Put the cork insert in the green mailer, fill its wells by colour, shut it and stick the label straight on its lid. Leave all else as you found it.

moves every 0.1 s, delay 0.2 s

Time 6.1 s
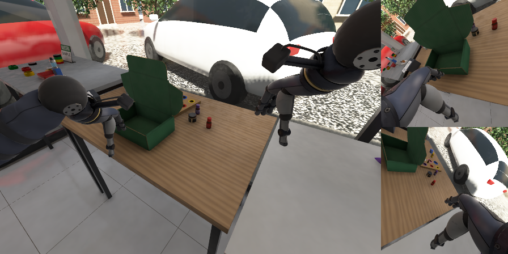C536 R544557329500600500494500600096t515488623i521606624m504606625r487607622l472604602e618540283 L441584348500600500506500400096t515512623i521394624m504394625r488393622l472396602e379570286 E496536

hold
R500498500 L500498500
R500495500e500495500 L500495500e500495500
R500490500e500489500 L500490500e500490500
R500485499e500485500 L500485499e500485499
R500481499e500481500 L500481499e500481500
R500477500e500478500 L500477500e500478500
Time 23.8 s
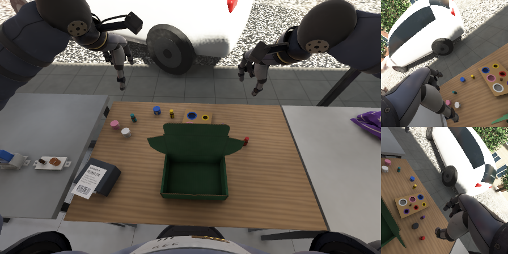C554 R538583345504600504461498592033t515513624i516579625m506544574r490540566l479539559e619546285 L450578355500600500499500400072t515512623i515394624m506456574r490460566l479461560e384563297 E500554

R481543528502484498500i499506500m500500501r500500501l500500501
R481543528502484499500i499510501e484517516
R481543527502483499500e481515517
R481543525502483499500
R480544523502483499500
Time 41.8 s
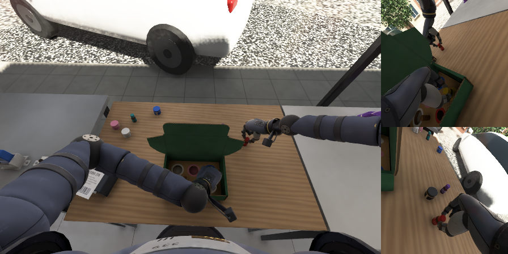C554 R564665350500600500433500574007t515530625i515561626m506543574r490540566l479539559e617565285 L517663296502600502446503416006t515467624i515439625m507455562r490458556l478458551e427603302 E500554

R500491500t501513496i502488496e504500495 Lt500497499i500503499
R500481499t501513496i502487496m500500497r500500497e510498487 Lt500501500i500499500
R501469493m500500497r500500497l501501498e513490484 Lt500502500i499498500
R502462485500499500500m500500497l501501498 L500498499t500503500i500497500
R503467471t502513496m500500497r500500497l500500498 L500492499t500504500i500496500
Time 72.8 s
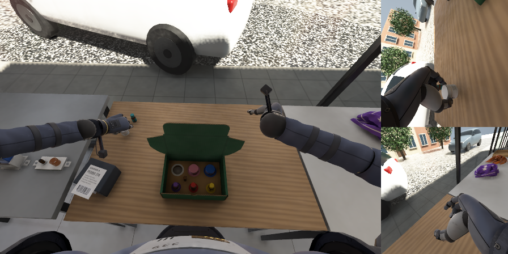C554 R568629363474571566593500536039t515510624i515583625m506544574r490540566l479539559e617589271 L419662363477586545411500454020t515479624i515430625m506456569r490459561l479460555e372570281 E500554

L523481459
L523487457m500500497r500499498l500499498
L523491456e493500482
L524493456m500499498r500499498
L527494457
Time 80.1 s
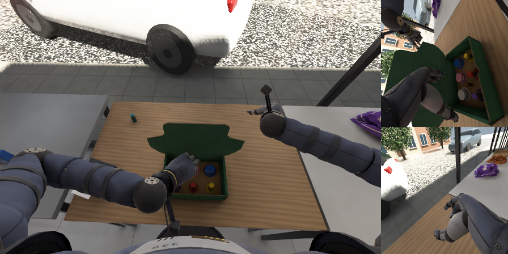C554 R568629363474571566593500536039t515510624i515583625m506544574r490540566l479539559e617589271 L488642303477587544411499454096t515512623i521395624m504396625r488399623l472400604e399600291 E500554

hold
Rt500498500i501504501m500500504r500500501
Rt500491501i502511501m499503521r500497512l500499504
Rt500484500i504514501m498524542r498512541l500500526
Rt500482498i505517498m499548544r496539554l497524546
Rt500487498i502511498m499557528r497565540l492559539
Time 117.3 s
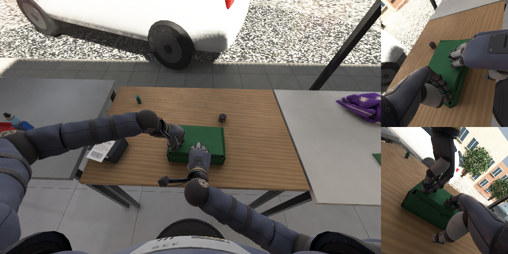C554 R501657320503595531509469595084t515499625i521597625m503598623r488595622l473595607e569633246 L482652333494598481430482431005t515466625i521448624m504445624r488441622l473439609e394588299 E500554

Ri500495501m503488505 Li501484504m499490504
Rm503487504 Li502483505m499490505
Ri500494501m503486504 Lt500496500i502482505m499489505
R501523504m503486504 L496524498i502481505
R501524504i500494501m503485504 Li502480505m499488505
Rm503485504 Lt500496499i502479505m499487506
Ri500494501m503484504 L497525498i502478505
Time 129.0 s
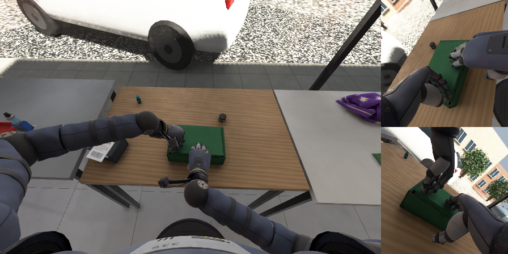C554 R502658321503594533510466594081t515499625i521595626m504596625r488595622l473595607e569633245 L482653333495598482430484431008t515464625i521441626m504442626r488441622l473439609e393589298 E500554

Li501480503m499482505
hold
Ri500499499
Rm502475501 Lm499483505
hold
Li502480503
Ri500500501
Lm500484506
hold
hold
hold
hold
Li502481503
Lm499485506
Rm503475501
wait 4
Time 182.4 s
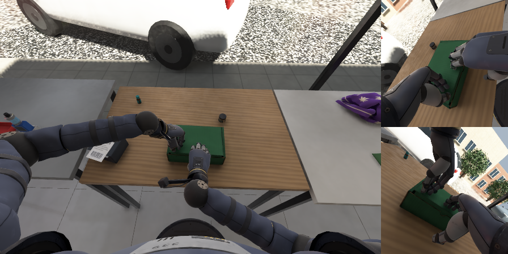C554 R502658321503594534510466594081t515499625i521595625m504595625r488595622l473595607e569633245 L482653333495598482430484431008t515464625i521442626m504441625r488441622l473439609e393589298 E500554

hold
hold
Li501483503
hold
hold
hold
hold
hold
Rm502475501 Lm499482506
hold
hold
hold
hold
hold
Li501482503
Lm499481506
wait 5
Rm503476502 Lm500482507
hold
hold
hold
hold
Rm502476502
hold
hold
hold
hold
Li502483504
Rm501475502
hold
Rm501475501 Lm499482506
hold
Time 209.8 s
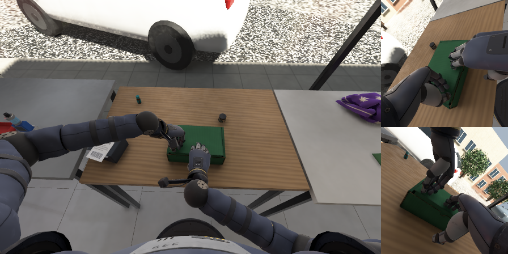C554 R502658321503594534510466594081t515499625i521595625m504595625r488595622l473595607e569633245 L482653333495598483430484431008t515464625i521442625m504442625r488441622l473439609e393589298 E500554

Li501480504
hold
hold
hold
Rm502476502
hold
Li502479503
hold
hold
Lm500481507
hold
Rm502475501
hold
Lm499481507
hold
Li501480504
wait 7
Li502480503m499482506
hold
hold
hold
Li502480502
hold
hold
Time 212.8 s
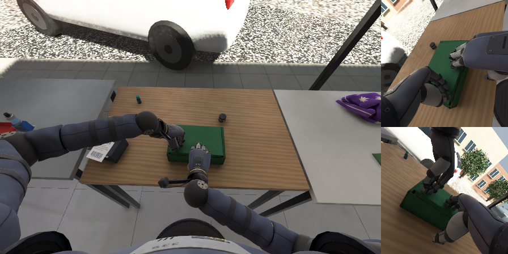C554 R502658321503594534510466594081t515499625i521595625m504596625r488595622l473595607e569633246 L482653333495598482430484431008t515464625i521442626m504441626r488441622l473439609e393589298 E500554

hold
hold
hold
Li501480504
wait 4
Li502481505
hold
Li502482504m500482507
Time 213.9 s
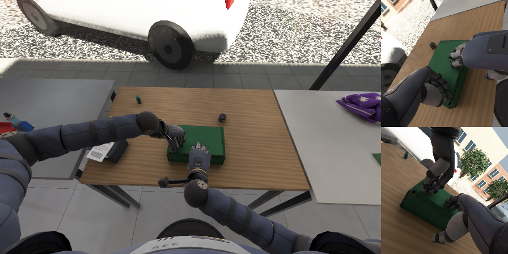C554 R502658321503594534510466594081t515499625i521595625m504595625r488595622l473595607e569633245 L482653333495598483429484431008t515464625i521441625m504441625r488441622l473439609e393589298 E500554

hold
Li502480502m500484506
hold
hold
Li501480503
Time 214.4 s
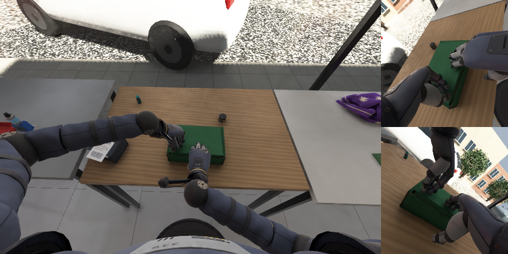C554 R502658321503594534510466594081t515499625i521595625m504595625r488595622l473595607e569633245 L482653333495598483430484431008t515464625i521442626m504441625r488441622l473439609e393589298 E500554

Lm499484507
hold
Rm501476502
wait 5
Li501479503
hold
hold
hold
Rm502475501
Lm499485507
Li501481504
hold
hold
hold
hold
Li502480503m500485506
hold
hold
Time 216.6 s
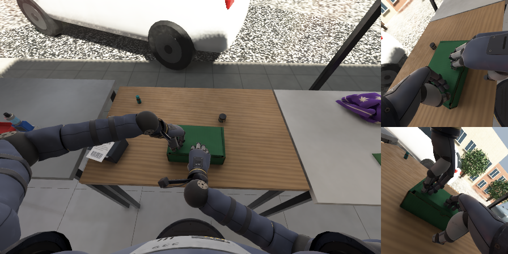C554 R501658321503594534510466594081t515499625i521595625m504595625r488595622l473595607e569633245 L482653334495598483429484431008t515464625i521442626m504441626r488441622l473439609e393589298 E500554

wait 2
Li502480502
Rm503476502
Lm499485506
Li501481503
hold
Li501482504
L495527497
R500525502 L495525497
R500518502 L494518497
R500508502t500503500i500494501m501483501r500497500l500496502 L495509497
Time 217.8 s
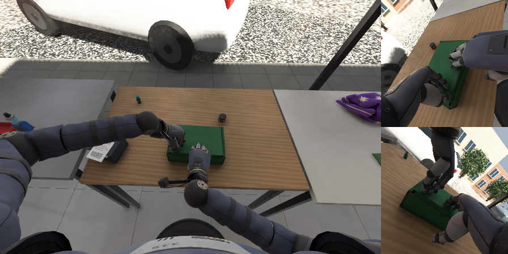C554 R502658321503594534510466594081t515499625i521595625m505596625r488595622l473595607e569633245 L482653334495598483429484431008t515464625i521441625m504442625r488441622l473439609e393589298 E500554

R500499502t500511500i500486501m499486500r500489500l500488502 L496499499i501484503
R499491501493498501500t500511500m499490499r500489500 L498489503i501489502
R499490499501497502500t500510500i500490500m499490499r500489500l500488500e507497503 L502482514499502500500i501500500m499491503
R501492498510496502500t500510499m500489499r500489500l500496500 L508479523501505499500i499514498m500506498
R502495498515494501500t500509500i500495500m500495500r500495500l500496500 L515488530504509498500i499516497m501513495
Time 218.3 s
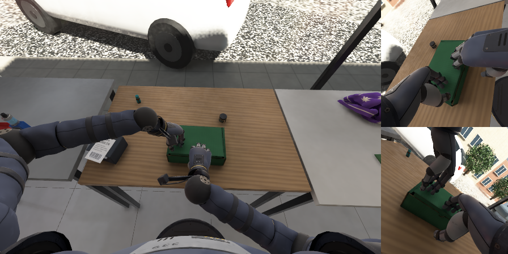C555 R502654318502596527508472596059t515509625i521582626m504584626r488585622l473583609e568633243 L482648331493597479430480432023t515464625i522424629m503428631r488441622l473439609e393587296 E500554

R501496499517493501500t500503500i500495500m500495500r500495500 L521499533506514497500i499512497
R501498500517493502500t500503500m500497500 L522506533506517496500m501507496
R501500501517494502500i500497499 L522506533506517495500m500503498e525500514
R501501501518494501500t500509499i499495499m500496499 L522506533507517495500
R500502500518493501500t500501500i500501500m500499500e516494501 L522506533507516496500
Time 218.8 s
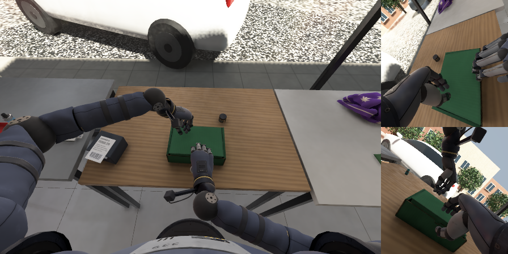C554 R502651319496584554499446584043t515517624i521575626m504576626r488576622l473578609e578631240 L491645349495599488415489449008t515464625i521441625m504441626r488441622l473439609e402585304 E500554

R501503501517493501500i500502500 L521507530506514496500
R501504502516494501500m500501500 L518509528505511497500
R500504502513495501500 L513511523503506498500
R500503502509497501500 L509512516
R500502500505499500500 L505508508501501500500
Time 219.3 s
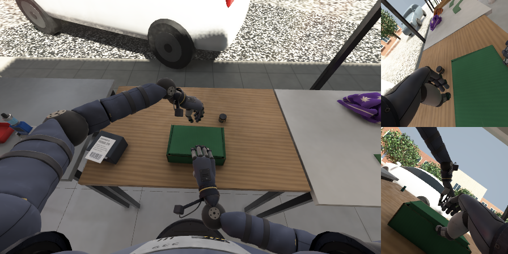C554 R502651320487562577491422562040t515519624i521575625m504574625r488576622l473578609e585628240 L503649366500600499404500472008t515464625i521442625m504441625r488441622l473439609e419587310 E500554

hold
R500500500500500500500
L499501500
R500501501 L499502500
R501503503 L501506500500502500500
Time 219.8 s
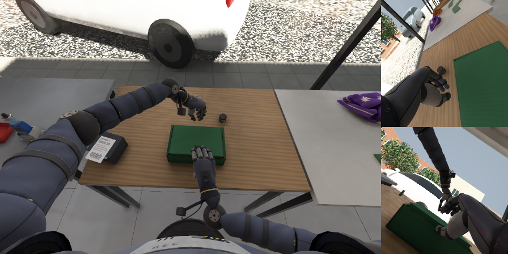C554 R502651321485557581490418556040t515519624i521575625m504574625r488576622l473578609e586627241 L505651369500600500404500473008t515464625i521442625m504441625r488441622l473439609e426588311 E500554

R501505506 L502511500500505500500
R501506507 L503515499500506500500
R501506506 L503516498501507501500
L502514498501506501500
R500501501 L501509497500503500500
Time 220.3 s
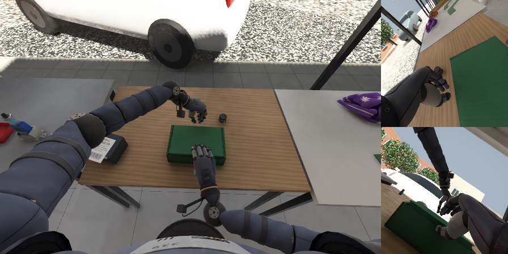C554 R502653323485557580490418557040t515519624i521575625m504574625r488576622l473578609e586627242 L506656369500600500402500480008t515464625i521442625m504441625r488441622l473439609e429590310 E500554

L500506496
L500505495
R500500502
R500500504
R500501505
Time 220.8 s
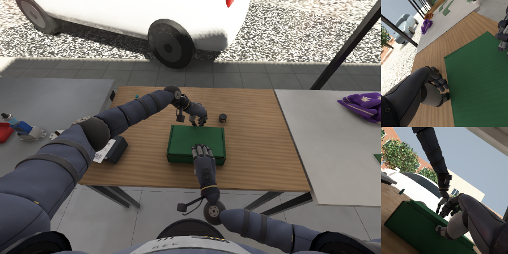C554 R502653324485558580490418557040t515519624i521575625m504574625r488576622l473578609e586627243 L506660367500600500401500485008t515464625i521442625m504441625r488441622l473439609e431592309 E500554

R500501505
R500500505
R500500504
hold
R500500502 Lt501501500
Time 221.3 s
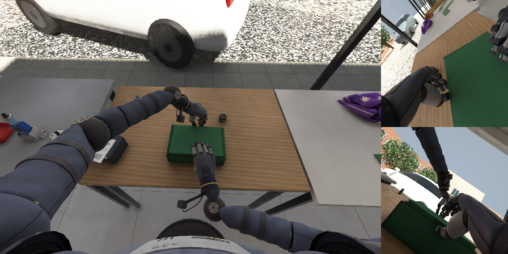C554 R502653326485558580490418557041t515518624i521575625m504574625r488576622l473578609e585627244 L506660367500600500401500484008t515464625i521442625m504441625r488441622l473439609e431593309 E500554

R500498502
R501495501t500502500
R501493501
R500494501t499504500 L500500499t501501500
R500497500t499504500
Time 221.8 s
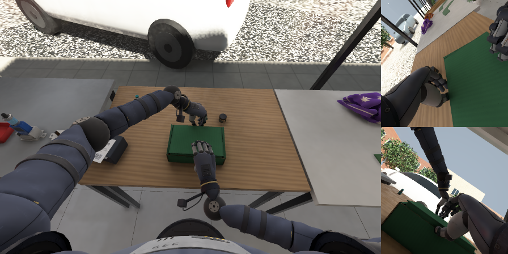C554 R503652327485558580490418557043t516517625i521575625m504574625r488576622l473578609e586627244 L506661367500600500401500484008t514464624i521442625m504441625r488441622l473439609e431593309 E500554

hold
R500500497t499504499 Lt502501500
R500500494t499505499
R499502493500499500500
R499504494t500499500
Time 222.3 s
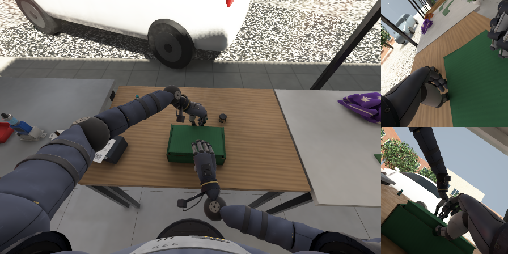C554 R502651326485558580490418557040t515520624i521575625m504574625r488576622l473578609e586627244 L506661367500600500401500484008t515465624i521442625m504441625r488441622l473439609e431593309 E500554

R500506496
R500507498
Rt501498500
hold
R500501500
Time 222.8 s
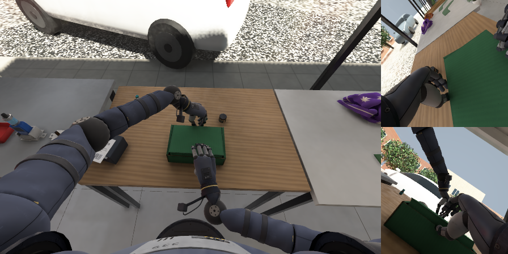C554 R502653324485558580489418557039t514520624i521575625m504574625r488576622l473578609e586627243 L506661367500600500401500484008t515465624i521442625m504441625r488441622l473439609e431593309 E500554

hold
hold
R500499503e500499505
R500499506e500499507
R500499507
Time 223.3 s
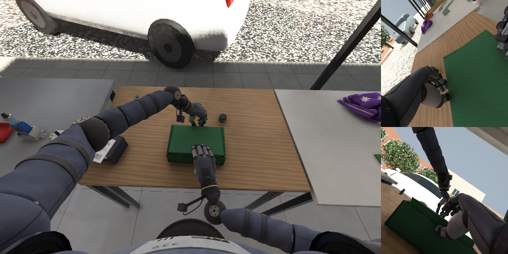C554 R502654324485558580489418557041t515519624i521575625m504574625r488576622l473578609e586627243 L506661367500600500401500484008t515465624i521442625m504441625r488441622l473439609e431593309 E500554

R500500505 L500500499
R500500504 L499500498
R501500504 L499500498t502500501
R501500506 L500500498
R501500507t499502501
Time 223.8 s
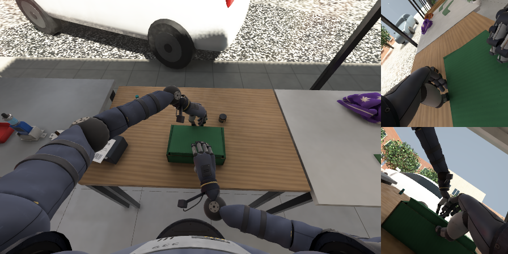C554 R502653327484558580489418557042t515518624i521575625m504574625r488576622l473578609e586627245 L506661367500600500401500484008t514465624i521441625m504441625r488441622l473439609e431593309 E500554

R500500507 L500501498i500501500
R500500506 L500501497
R501500505t499504500
R501500505t499505500 Lt504501500
hold
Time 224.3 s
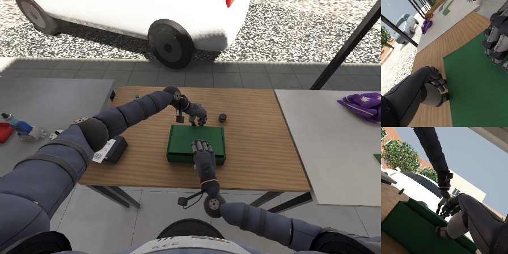C554 R502653329484558580489419557043t515517625i521575625m504574625r488576622l473578609e586627246 L506660367500600501401500484008t514464625i521441626m504441625r488441622l473439609e430593309 E500554

Li500502499
Rt498506499 Lt505502500
hold
Rt498506499 Li500502500
Rt498506499
Rt498507499 Lt505502501
Li500502499
Lt506502501
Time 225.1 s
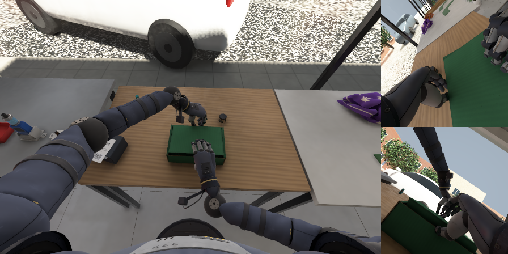C554 R502653329484558580489419557042t515518624i521575625m504574625r488576622l473578609e586627246 L506661366500600501401500484008t514464624i521441626m504441625r488441622l473439609e430593309 E500554

R500499505t498506500 L500501496
R501499506 L500500495
R501499506 L501501495
R501500506 L501501494
R501500507t498508499 Lt507502501
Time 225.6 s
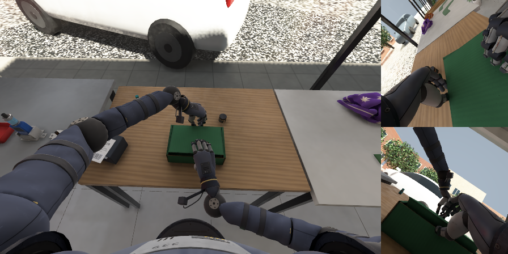C554 R502653329484559580489419558042t515518624i521575625m504574625r488576622l473578609e586627246 L506660366500600501401500484008t514465624i521442625m504441625r488441622l473439609e429593309 E500554

R501499508 Li501502500
hold
Rt498509499 Lt508502500
Rt498510499 Lt509502500i501503499
hold
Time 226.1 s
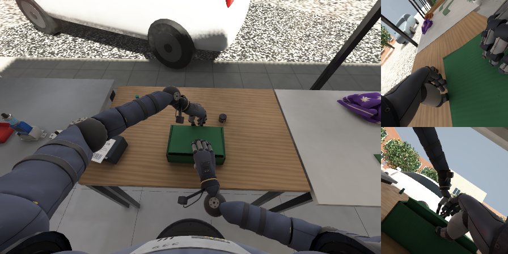C554 R502653329484559579489419558043t515517624i521575625m504574625r488576622l473578609e586627246 L505660366500600501401500484008t514465624i521441626m504441625r488441622l473439609e429593309 E500554

Rt498511499
Rt498512499
hold
Lt509502501
Rt497513499
R502499508 Lt510502501i500502499
L502501493
R502499510t498513499
R502498511t498514499 L502501492t510501500
R503498511
R503499511 Lt511501500
Rt497516498
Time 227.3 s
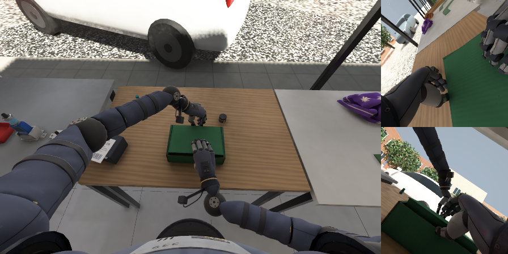C554 R502653329484559579489420558043t515517625i521575625m504574625r488576622l473578609e586627247 L505660366500600501401500484008t514465624i521442625m504441625r488441622l473439609e429593309 E500554

Rt497517498
Lt512502501
hold
Rt497518497 Lt512502500
Li501503500
Lt513502500
Rt496518497
R503498511
R503498512t496518497 L503502490
R503498513 Lt514501500
R503497514 L503502489i501502499
Rt496519496
hold
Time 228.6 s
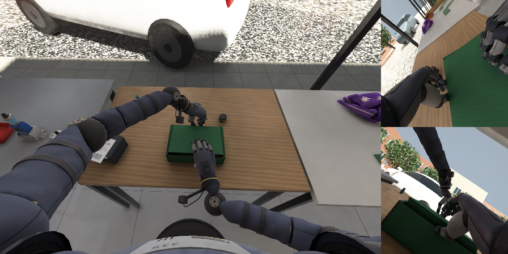C554 R502654330484560578489420559042t516518625i521575625m504574625r488576622l473578609e586627247 L505660367500600502401500484008t514465624i521442626m504441625r488441622l473439609e429593309 E500554

Rt496521496 L503502489t515501501
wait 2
Rt495522496
Lt516501500
Rt495523496 Li500503499
R504498512
R503498509t495524496 L503502491t516502499
R503498505 L503502494i501503498
R502496503 L503502495t517502499
R502493503 L502501496498501499500i501503499
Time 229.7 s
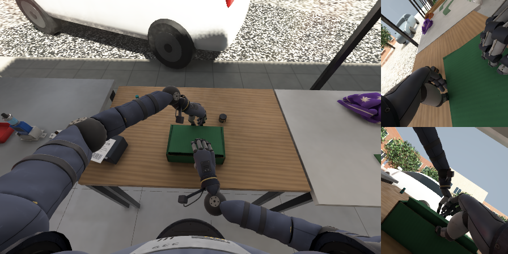C554 R502654329484560578489420559041t515519624i521575625m504574625r488576622l473578609e586627246 L505660367500600502401500484008t514464624i521441626m504441625r488441622l473439609e429593309 E500554

R502488505t498515497 L502501495495500496500t509501500i500500499
R502485508t499510498 L502502495493499494500t501495499i499501500m500501499
R502484509t500507499 L502502495494499495500t500490497i499502499m500503499
R502485510t500504499 L502501496495499496500t502486496i500505499m500504499
R502486510t501501500
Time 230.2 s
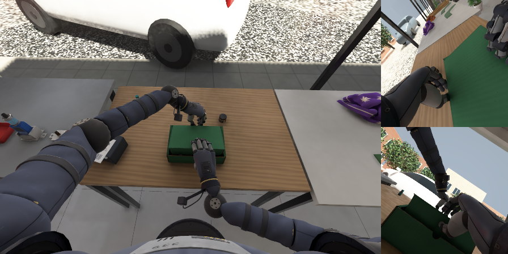C554 R502649328484559579489419558029t512531623i521575625m504574625r488576622l473578609e586627246 L505661367504600496401504484008t515465624i521442624m504442625r488441622l473439609e432594309 E500554

R502485510t501498500 L502501496498500499500t502494498
R502486510t501496501e502497509 Lt501499500i500504499m500499500
R501486510t501495501e502497510 Lt501502501i500502499
R501487509t501495501 Lt501504502i500501500m500498501
R501487510t501496501 L502501496t501506502
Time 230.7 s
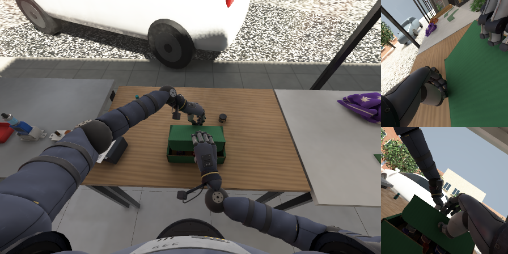C554 R502641331484558580489419557032t513528623i521575625m504574625r488576622l473578609e587626247 L505661367508599492402507482000t515454621i520443625m504445624r488441622l473439609e432594308 E500554

R501486510t501497500 Lt501506502i501500500
R501487510t501498500 Lt501506502i501500500m500499500
R501488510
R501487509t500499500 Lt501505501
R501489504 L501501497t501504501
